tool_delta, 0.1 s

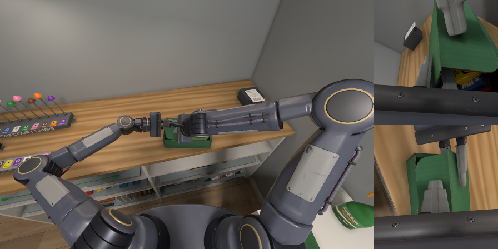R -46 532 405, -40 78 48, 2 -52 85, 0. L -56 554 465, 94 24 24, -6 81 -58, 11. Base. Head 0 50. Camera 673, 0 77 64, 100 0 0

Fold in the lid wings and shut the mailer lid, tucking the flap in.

R491497517501499501500 L504503500503502504490 B500500500
